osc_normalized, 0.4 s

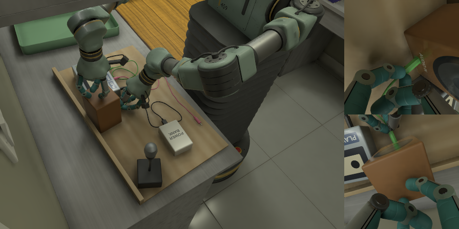R 630 7 940, 2 -1 -100, 69 72 0, 32, tips 0 28 102, 13 8 147, -22 17 149. L 542 -2 810, 52 -18 -84, 84 29 46, 12, tips 0 -28 102, 7 1 142, -7 2 142. Base. Camera 786 586 1578, -39 -48 -79, -84 53 10

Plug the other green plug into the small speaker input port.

[0.003, 0.001, 0.003, 0.000, 0.000, 0.000, 0.46, 0.000, 0.000, 0.000, 0.000, 0.000, 0.000, 0.000, 0.000, 0.000, 0.000, 0.000, 0.000, 0.000, 0.000, 0.000, 0.77, 0.000, 0.000, 0.000, 0.071, -0.016, 0.044, -0.066, -0.016, 0.042, 0.000, 0.000, 0.000]
